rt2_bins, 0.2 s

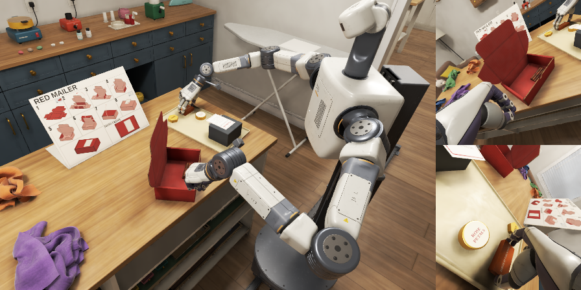R 617 -461 849, 25 -16 -96, 58 82 1, 73, tips 15 3 124, 24 91 126, 6 90 126, -10 40 66, -21 39 59. L 520 196 965, -6 -12 -99, -88 48 0, 0, tips 15 -41 124, 23 -50 125, 6 -50 125, -10 -41 60, -21 -40 55. Base. Camera 512 856 1683, -4 -77 -63, -100 1 5

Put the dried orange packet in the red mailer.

0 128 129 137 128 128 130 78 128 134 128 128 129 128 127 125 127 128 128 128 128 129 127 128 128 128 128 128 128 255 128 128 128 128 128 128 128 128 128 128 128 128 128 128 128 128 128 128
